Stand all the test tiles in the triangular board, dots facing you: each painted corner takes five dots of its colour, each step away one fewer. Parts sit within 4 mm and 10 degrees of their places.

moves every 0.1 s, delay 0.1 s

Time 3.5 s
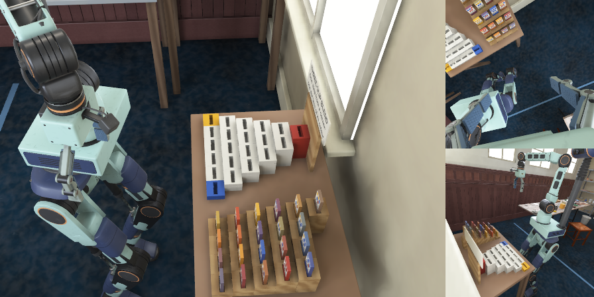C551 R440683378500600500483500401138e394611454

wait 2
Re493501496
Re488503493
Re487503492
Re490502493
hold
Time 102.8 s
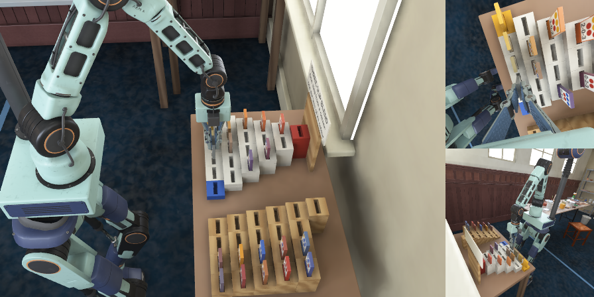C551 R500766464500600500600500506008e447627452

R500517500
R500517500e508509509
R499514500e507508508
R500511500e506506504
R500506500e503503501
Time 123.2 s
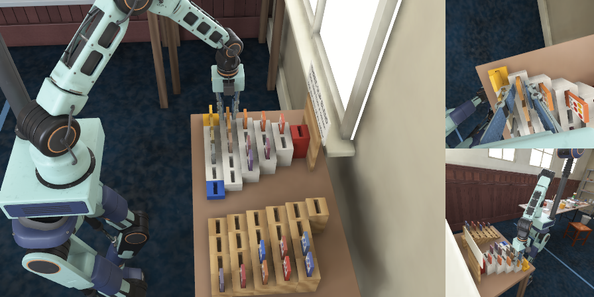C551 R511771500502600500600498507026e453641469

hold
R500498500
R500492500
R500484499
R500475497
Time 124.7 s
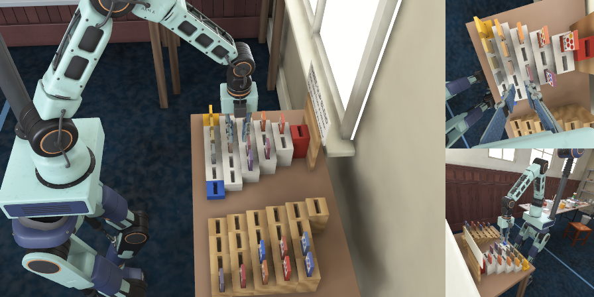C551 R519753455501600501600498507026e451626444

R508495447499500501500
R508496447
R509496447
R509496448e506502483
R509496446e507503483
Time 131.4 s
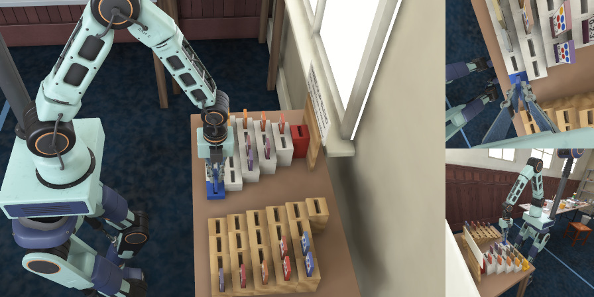C551 R501773436500600500600500507008e456627437

R500511500
hold
R500501500
hold
hold
R500500500500500500518
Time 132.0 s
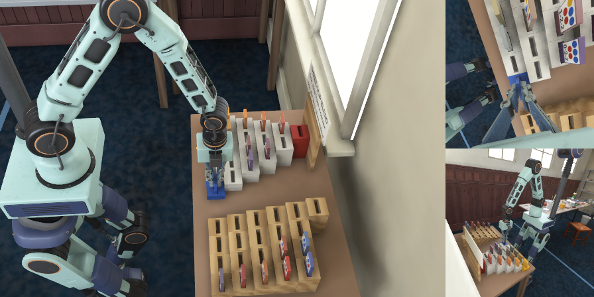C551 R501775436500600500600500507008e458629437

hold
hold
hold
R500499500
R501494500
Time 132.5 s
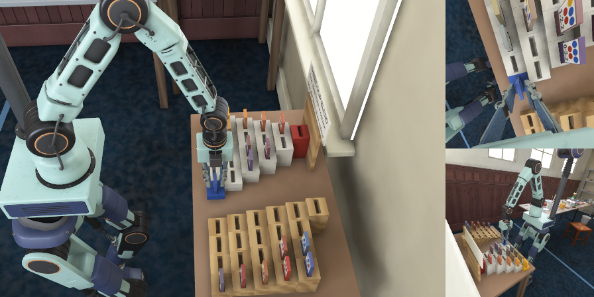C551 R501775436500600500600500507026e458629437

R501486500
R501476499
R503470495
R512471483e486490493
R521475471e496496490
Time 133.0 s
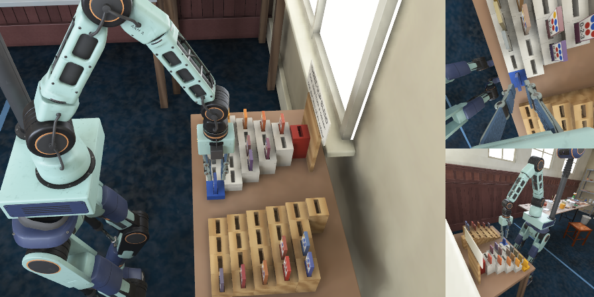C551 R504762433500600500600500507026e450623435

R527480464
R529483460
R530486459
R531487458
R530488459
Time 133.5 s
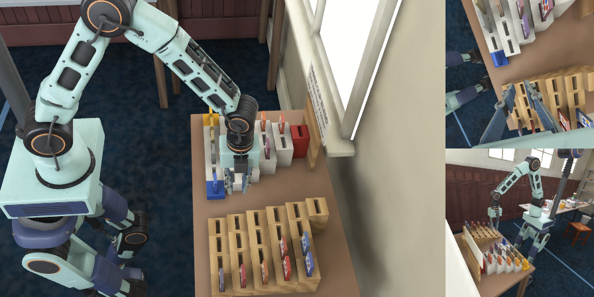C551 R520753412499600500600501507026e455625427

R531488458
R531490458
R532491457
R531493457e521519483
R529496459e521521483
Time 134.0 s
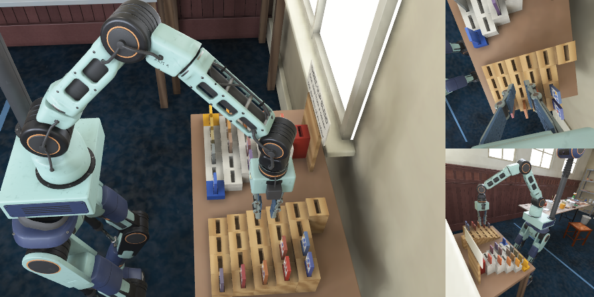C551 R538747386499600500600501507026e466634417

R524503467e519521484
R519510475e516519486
R510513487500500499500e510512492
R503512496
R500508500
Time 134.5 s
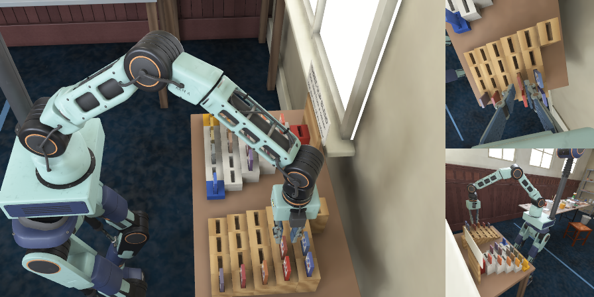C551 R545752377499600500600501507026e474642411

R500504501
hold
R500500500
hold
hold
R500507500
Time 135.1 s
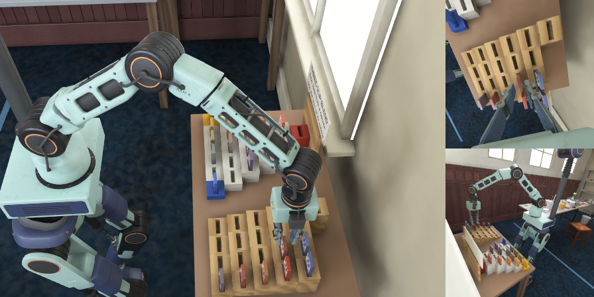C551 R545753378500600500600500507026e474643411

R500515500
R500521500499501500500
R500520500
R500514500
R500509500
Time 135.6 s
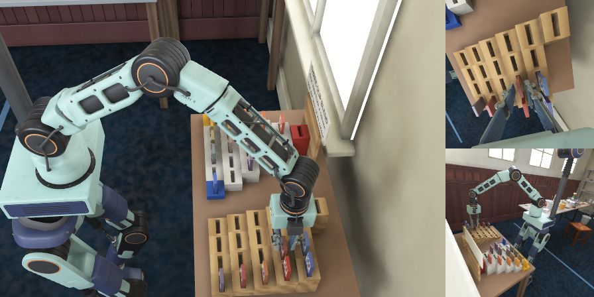C551 R545762378500600499600500506026e477646410

hold
hold
R500499500500500500474
hold
hold
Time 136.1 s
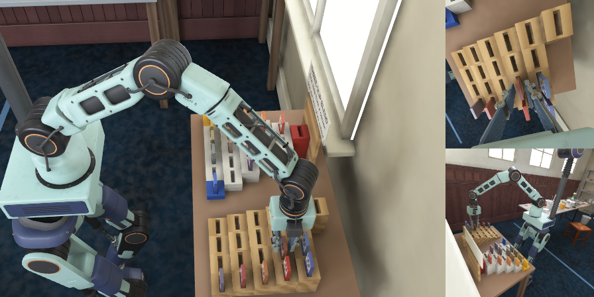C551 R545763378500600499600500506019e477647410

hold
hold
hold
R500499500
R500493500
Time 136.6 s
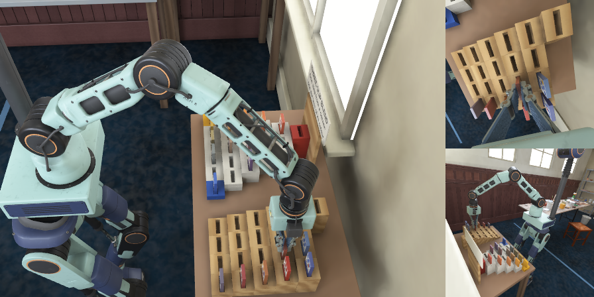C551 R545763378500600499600500506008e477647410

R500484500
R500472500
R500464503
R500464515
R498472530
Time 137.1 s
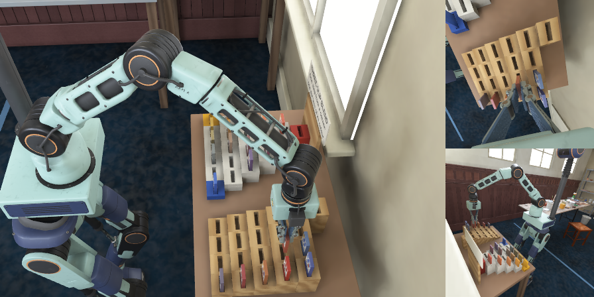C551 R545747382500600499600500506008e472640412

R498479543e488485525
R497484550e489488527
R498487554e489489525
R498488555e489490523
R498489554e490492522
